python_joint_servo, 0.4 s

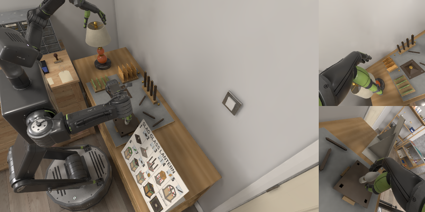R joints 92 6 -116 90 -95 102 -10, 429 -77 108, -1 -2 -100, 9 -100 2, 41, tips 15 19 125, 24 75 125, 6 75 126, -10 40 66, -22 40 59. L joints 121 67 -76 99 89 -98 32, 447 356 498, 0 0 -100, -100 0 0, 96, tips 15 12 123, 21 -106 124, 4 -106 125, -13 -107 122, -28 -104 102. Torso joints 432. Base. Camera 192 -756 1130, 36 51 -78, 86 -50 8
right.servo_j([1.599, 0.096, -2.030, 1.579, -1.659, 1.772, -0.175])
right.gripper.move(0.041)
right.move_thumb(0.015, 0.019, 0.125)
right.move_index(0.024, 0.075, 0.125)
right.move_middle(0.006, 0.075, 0.126)
right.move_ring(-0.010, 0.040, 0.066)
right.move_little(-0.022, 0.040, 0.059)
left.servo_j([2.111, 1.169, -1.333, 1.728, 1.552, -1.716, 0.553])
left.gripper.move(0.096)
left.move_thumb(0.015, 0.012, 0.123)
left.move_index(0.021, -0.106, 0.124)
left.move_middle(0.004, -0.106, 0.125)
left.move_ring(-0.013, -0.107, 0.122)
left.move_little(-0.028, -0.104, 0.102)
torso.move(0.432)
base.move(0.000, 0.000, 0.000)

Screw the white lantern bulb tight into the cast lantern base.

right.servo_j([1.698, 0.225, -2.154, 1.957, -2.111, 1.524, -0.670])
right.move_thumb(0.014, 0.019, 0.125)
right.move_little(-0.021, 0.039, 0.060)
left.servo_j([2.108, 1.171, -1.334, 1.731, 1.551, -1.713, 0.553])
torso.move(0.433)
